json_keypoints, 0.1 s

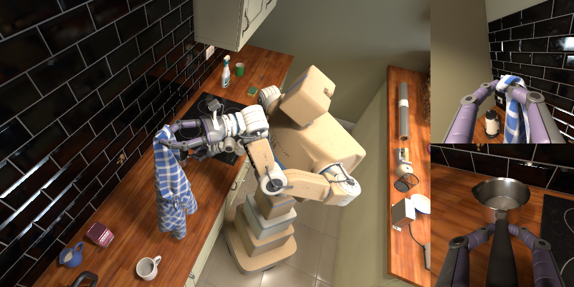R 416 -339 1005, 78 -35 -52, -41 -91 0, 17, tips 0 -18 145, 0 16 146. L 599 118 1725, 100 -5 2, -5 -100 -1, 0, tips 0 6 147, 0 -9 148. Camera 625 515 2165, -24 -60 -77, -94 34 3
{"right": {"points": [322.5, -296.7, 1066.9, 423.8, -321.8, 1004.8, 408.8, -355.2, 1004.7], "thumb": [0.0, -17.6, 145.5], "index": [0.0, 15.7, 146.3]}, "left": {"points": [479.2, 123.7, 1723.2, 598.6, 107.9, 1725.2, 599.6, 127.8, 1725.4], "thumb": [0.0, 6.1, 147.3], "index": [0.0, -9.1, 148.2]}}

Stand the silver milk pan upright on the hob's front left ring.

{"right": {"points": [322.2, -295.9, 1075.3, 421.5, -328.4, 1015.2, 412.7, -348.2, 1015.2], "thumb": [0.0, 7.8, 133.0], "index": [0.0, -19.4, 126.3]}, "left": {"points": [479.2, 123.7, 1723.4, 598.5, 108.0, 1725.3, 599.5, 128.0, 1725.5], "thumb": [0.0, -23.0, 129.4], "index": [0.0, 32.7, 120.4]}}
